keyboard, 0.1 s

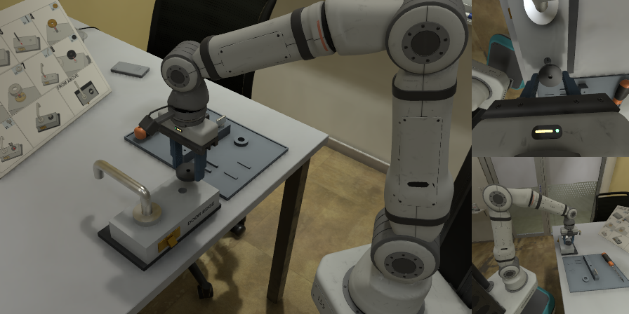R -62 590 698, 0 100 1, -79 0 62, 48. Base. Camera 691, 3 62 78, 100 -5 0

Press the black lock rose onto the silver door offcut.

> a3 f2 s6 x10
